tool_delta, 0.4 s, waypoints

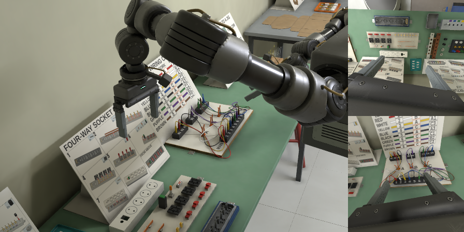R 266 794 1577, -75 62 25, 32 0 95, 90. L -116 568 984, 0 100 0, -62 0 -78, 110. Base. Camera 998, -2 49 87, 100 5 0

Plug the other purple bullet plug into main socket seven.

done
